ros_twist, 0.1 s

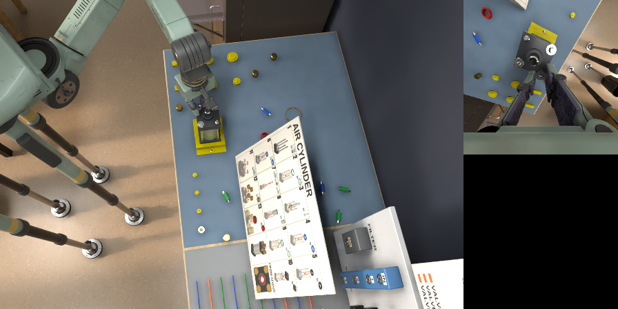R 487 -302 1006, 0 0 -100, -98 19 0, 18. Base. Camera 224 -694 1938, 24 23 -95, 74 -68 2

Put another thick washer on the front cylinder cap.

twist: {linear: {x: 0.002, y: 0.000, z: -0.021}, angular: {x: 0.00, y: 0.00, z: 0.00}}
gripper: {position: 0.012}
cmd_vel: {linear: {x: 0.000, y: 0.000}, angular: {z: 0.00}}
